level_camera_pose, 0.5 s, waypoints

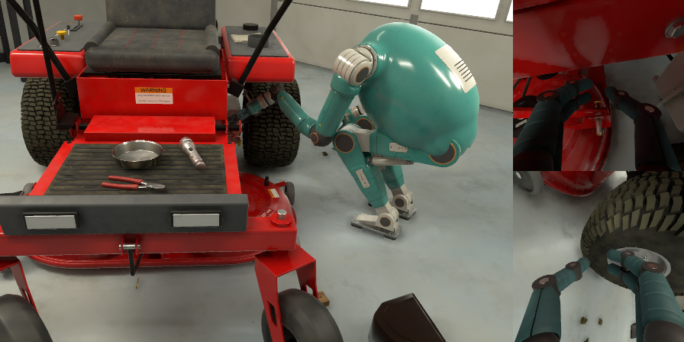R 366 800 2023, -81 57 13, -45 -75 49, 25, tips 0 -22 145, 12 20 146, -12 20 146. L -76 732 1892, -83 55 -9, 1 18 98, 18, tips 0 18 146, 12 -16 146, -12 -18 147. Base. Camera 1086, 2 46 89, 100 -5 0
R591700756419557513455425549025t500500500i500500500m500500500 L481683723417555491501518598018t500500500i500500500m500500500 B500500500

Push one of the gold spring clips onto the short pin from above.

Rt500501500 L482683724417555492502517598019i500499500
